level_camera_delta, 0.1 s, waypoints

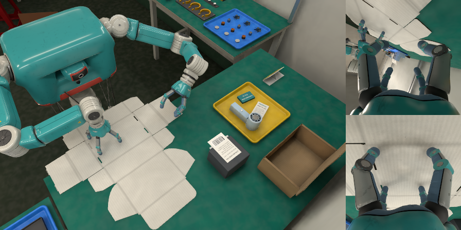R -291 919 538, 0 100 1, 99 0 -11, 119, tips 0 -66 123, 65 0 124, 0 66 124, -66 0 124. L -13 823 627, -53 59 -61, 60 77 23, 79, tips 0 46 123, 46 0 124, 0 -46 123, -46 0 123. Base. Camera 941, 0 81 59, 100 0 0

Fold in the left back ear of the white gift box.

R500511500499499498499t500500500i500500500r500500500 L500499500501500500501t500500500i500500500m500500500r500500500 B500500501
